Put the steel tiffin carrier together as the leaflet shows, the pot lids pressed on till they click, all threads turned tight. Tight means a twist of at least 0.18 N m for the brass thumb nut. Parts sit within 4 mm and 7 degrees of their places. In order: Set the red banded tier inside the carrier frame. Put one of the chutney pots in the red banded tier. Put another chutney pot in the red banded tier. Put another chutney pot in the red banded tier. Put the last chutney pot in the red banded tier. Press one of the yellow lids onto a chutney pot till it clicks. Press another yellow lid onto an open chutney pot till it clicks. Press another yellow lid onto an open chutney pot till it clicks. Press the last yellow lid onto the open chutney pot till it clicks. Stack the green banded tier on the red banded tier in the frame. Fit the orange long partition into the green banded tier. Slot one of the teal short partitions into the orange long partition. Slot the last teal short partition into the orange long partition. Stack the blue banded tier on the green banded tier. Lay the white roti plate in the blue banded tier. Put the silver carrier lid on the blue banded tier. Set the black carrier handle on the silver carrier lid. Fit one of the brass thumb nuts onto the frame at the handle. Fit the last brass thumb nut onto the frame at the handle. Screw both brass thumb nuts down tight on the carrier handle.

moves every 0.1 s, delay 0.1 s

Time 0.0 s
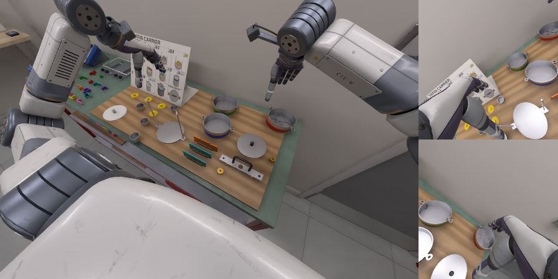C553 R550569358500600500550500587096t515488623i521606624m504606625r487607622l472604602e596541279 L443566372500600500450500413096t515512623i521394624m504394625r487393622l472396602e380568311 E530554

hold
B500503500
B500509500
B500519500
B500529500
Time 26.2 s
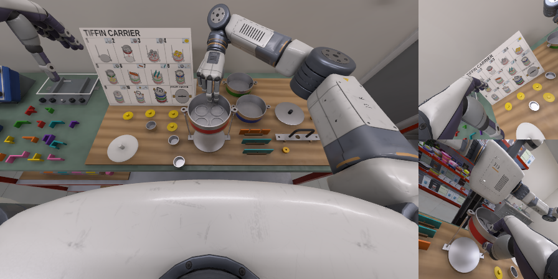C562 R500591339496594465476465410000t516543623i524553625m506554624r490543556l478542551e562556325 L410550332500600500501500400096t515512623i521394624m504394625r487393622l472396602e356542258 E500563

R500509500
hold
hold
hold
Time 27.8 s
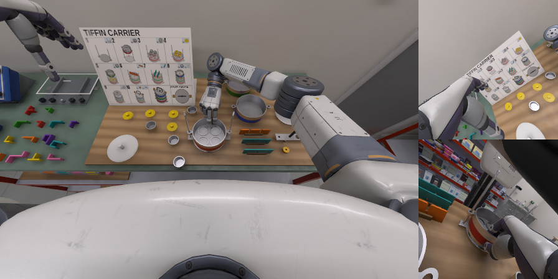C562 R500625339497593464475465410000t515543623i524553625m506554624r490543556l478542551e556571322 L410550332500600500501500400096t515512623i521394624m504394625r487393622l472396602e356542258 E500563

hold
R500500500499501500500
hold
hold
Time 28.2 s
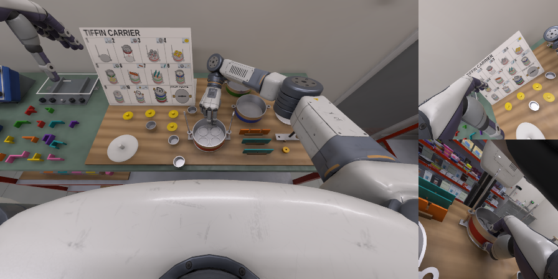C562 R500625339496593464475464410000t515543623i524553625m506554624r490543556l478542551e556571322 L410550332500600500501500400096t515512623i521394624m504394625r487393622l472396602e356542258 E500563

R500501500500500500500t502524489i496485493m499487493
R500502500t501500500i500499500m500499500
R500501500t500498500i501502500m501502500
R500500500t501497500i502504500m502504500
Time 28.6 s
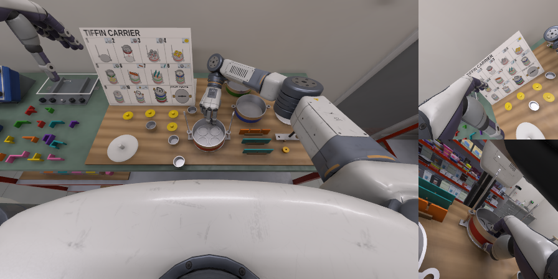C562 R500625339496593464475465410001t515540624i524555626m505556625r490543556l478542551e556572323 L410550332500600500501500400096t515512623i521394624m504394625r487393622l472396602e356542259 E500563

R500495500t500489500i500510499m501510499r500499502l500499501
R500490500t500482500i501516499m501515500r501497503l501497503
R500490500t500486501i500511500m501510501r500498506l501498505
Rt500494501r500499504l501499503
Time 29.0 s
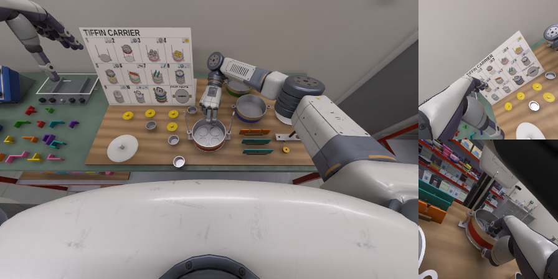C562 R500622339497593464475465410030t515525624i524570625m506570625r490540560l479539554e557571323 L410550332500600500501500400096t515512623i521394624m504394625r487393622l472396602e356542258 E500563

Rl500500502
Rr500500502l500500502
hold
R500499500r500500502l501500502 L500499500
R500494500r500500502e500492501 L500494500e500494500
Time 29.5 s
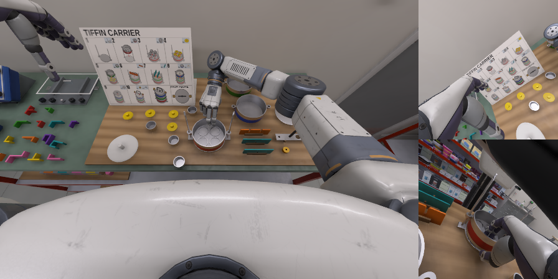C562 R500622339497593464475464410031t515524625i524570625m506570625r490540563l478539557e557570323 L410550332500600500501500400096t515512623i521394624m504394625r487393622l472396602e356542258 E500563

R500487500r500500502l500500502e500485501 L500488500e500487500
R500480500r500500502e500479500 L500481500e500480500
R500475500l500500501e500477500 L500475499e500476501
R500472500e501475500 L500471499e501475503
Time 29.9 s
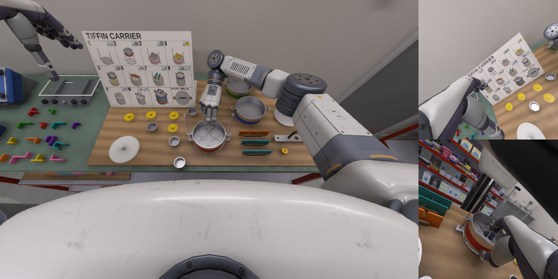C562 R500622339496593464475464410031t515524625i524570625m506570625r490540566l478539559e557569323 L410549332500600500501500400096t515512623i521394624m504394625r487393622l472396602e357541259 E500563

R500472500e502475501 L500472500e501476503
R500477500e501478500 L500477501e501478502
R500480500e500479500 L500480501e500479500
R500479500e500479500 L500479500e500479500
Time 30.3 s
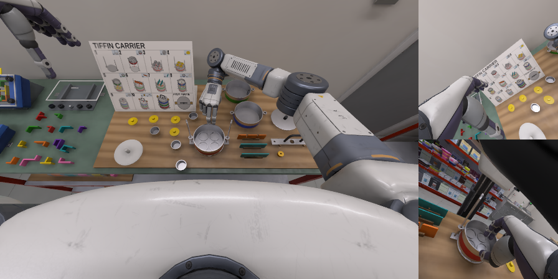C562 R500620339496593464475465410031t515524625i524570625m506570625r490540566l478539559e558568323 L410548332500600500501500400096t515512623i521394624m504394625r487393622l472396602e357541259 E500563

R500479500e500479500 L500478499e500479500
R500480500e500480500 L500479499e500479500
R500481500e500480500 L500481500e500480500
R500481500e500481500 L500481501e500481500
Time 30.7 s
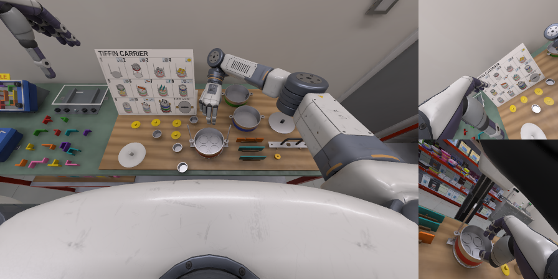C562 R500620339496593464475464410031t515524625i524570625m506570625r490540566l478539559e558568323 L410547332500600500501500400096t515512623i521394624m504394625r487393622l472396602e357540259 E500563

R500481500e500481500 L500482501e500481500
R500482500e500481499 L500482500e500480500
R500480500e500480500 L500480500e500479500
R500480500e500480500 L500480499e500480500
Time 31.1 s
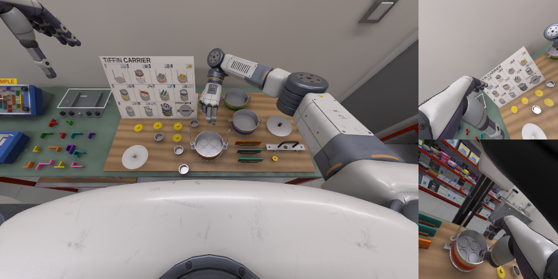C562 R500620339496593464475464410031t515524625i524570625m506570625r490540566l478539559e558568323 L410548332500600500501500400096t515512623i521394624m504394625r487393622l472396602e357541259 E500563

R500480500e500480500 L500480500e500480500
R500481500e500480500 L500481500e500480500
R500483500e499481499 L500482500e500481499
R500487500e498483499 L500487500e499482496
